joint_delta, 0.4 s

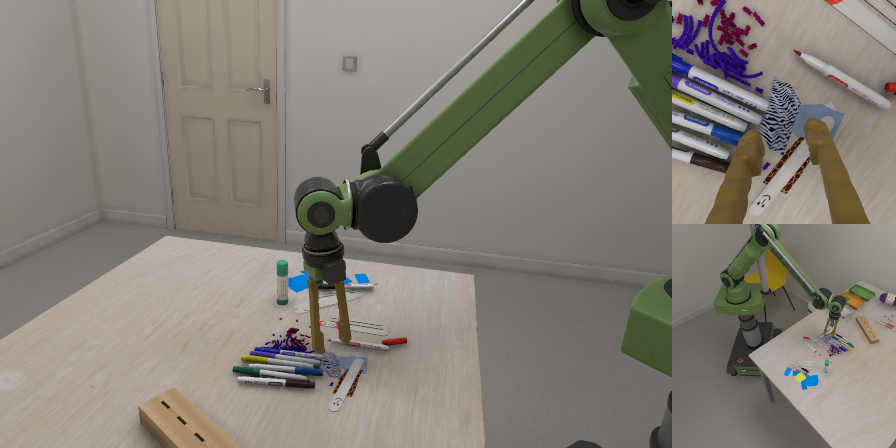R joints -65 46 135 -3 96 -112, 371 687 789, -1 -12 -99, -4 -99 12, 36. Torso joints 198. Camera -260 1085 1278, 79 -50 -34, -52 -85 3

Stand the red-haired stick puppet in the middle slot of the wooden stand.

R577506491523509116500
